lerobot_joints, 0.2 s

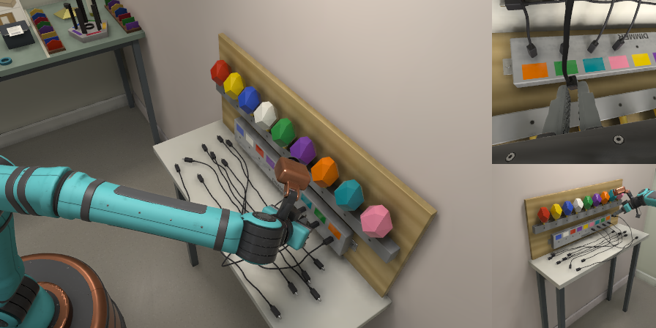R joints 18 16 85 52 60 -80, 910 -114 994, 58 53 -62, -67 74 1, 11. Camera 682 -624 1761, 13 68 -72, 98 -18 0
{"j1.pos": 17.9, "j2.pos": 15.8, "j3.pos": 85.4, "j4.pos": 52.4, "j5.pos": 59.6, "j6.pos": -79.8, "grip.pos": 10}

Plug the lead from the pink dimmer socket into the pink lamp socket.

{"j1.pos": 19.6, "j2.pos": 18.8, "j3.pos": 79.5, "j4.pos": 49.0, "j5.pos": 55.1, "j6.pos": -71.8, "grip.pos": 0}
